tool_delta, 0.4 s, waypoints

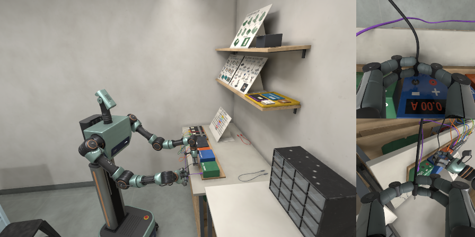R -13 854 1082, 46 56 69, -23 -68 70, 3, tips 0 -12 129, 12 8 130, -12 8 131. L 72 938 1346, 3 100 0, -3 0 100, 3, tips 0 12 130, 12 -7 130, -12 -9 131. Base. Camera 1800, -3 35 93, 100 8 0

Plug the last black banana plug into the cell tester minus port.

R500500500500500500497t500511493i500492495m500490494 L494500502501500500497t500489493i500508495m500510494 B500500500
